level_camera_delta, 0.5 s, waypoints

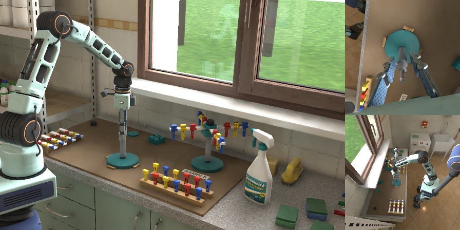R -186 650 1602, 0 100 0, 0 0 100, 40. Base. Camera 1695, 1 33 94, 100 -4 0

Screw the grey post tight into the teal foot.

R500500501500363500500 B501499500
